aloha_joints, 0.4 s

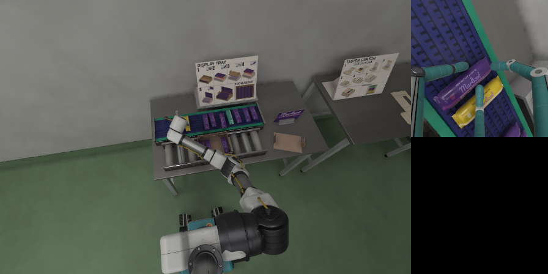R joints 44 3 -57 72 10 -72 111, 751 48 33, 58 4 -81, 46 -84 29, 44, tips 0 -29 200, 24 14 199, -24 14 199. Torso joints 479. Base. Head -10 62. Camera 42 -15 1111, 46 -8 -89, -17 -99 0
[0.767, 0.050, -1.000, 1.262, 0.174, -1.263, 1.939, 0.25, 0.000, -0.029, 0.200, 0.024, 0.014, 0.199, -0.024, 0.014, 0.199, 0.479, 0.000, 0.000, 0.000, -0.173, 1.083]

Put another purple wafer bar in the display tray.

[0.765, 0.049, -1.013, 1.228, 0.170, -1.228, 1.952, 0.25, 0.000, -0.029, 0.200, 0.024, 0.014, 0.199, -0.024, 0.014, 0.199, 0.480, 0.000, 0.000, 0.000, -0.172, 1.083]
